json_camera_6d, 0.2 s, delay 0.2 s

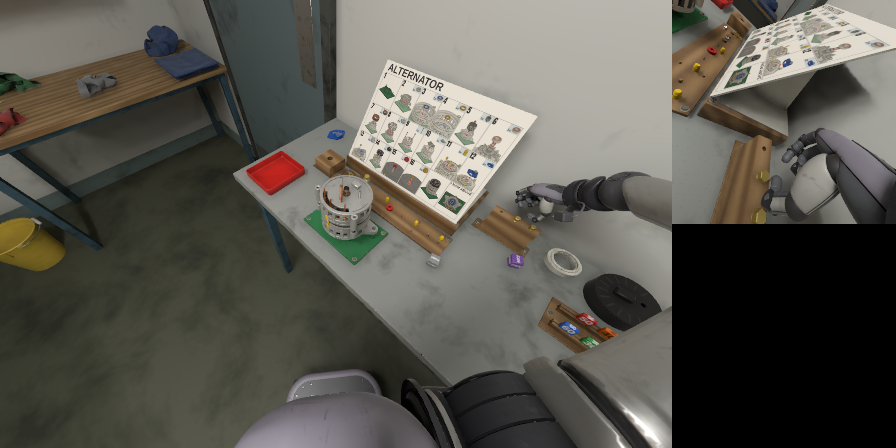R 487 -31 629, 1 58 82, -22 -80 57, 12, tips 14 22 90, 14 56 92, 5 37 62, -9 34 56. Base. Head -6 54. Camera 612, 0 -58 -81
{"arm": {"position": [0.487, -0.031, 0.629], "rotation": [-0.976, 0.180, -0.122, -0.217, -0.796, 0.565], "gripper": 0.012, "thumb": [0.014, 0.022, 0.090], "index": [0.014, 0.056, 0.092], "middle": [0.005, 0.037, 0.062], "ring": [-0.009, 0.034, 0.056]}, "base": [0.000, 0.000, 0.000], "head": [-0.098, 0.949]}

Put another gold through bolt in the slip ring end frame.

{"arm": {"position": [0.488, -0.025, 0.639], "rotation": [-0.973, 0.190, -0.129, -0.229, -0.794, 0.563], "gripper": 0.012, "thumb": [0.015, 0.022, 0.091], "index": [0.014, 0.056, 0.092], "middle": [0.005, 0.037, 0.062], "ring": [-0.009, 0.034, 0.055]}, "base": [0.000, 0.000, 0.000], "head": [-0.097, 0.948]}
